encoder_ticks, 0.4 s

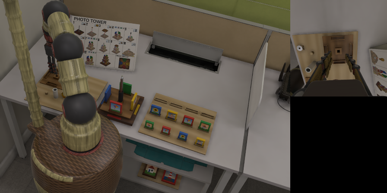R joints -55 42 37 60 -1 42 -50, 421 562 98, 0 -2 -100, 96 27 -1, 49. Torso joints 311. Base. Camera -556 -586 1454, 60 33 -73, 56 -82 9
1419,2521,2471,2726,2042,2528,1482,49,311,0,0,2048

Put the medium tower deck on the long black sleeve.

1416,2550,2472,2708,2047,2506,1470,49,311,0,0,2048
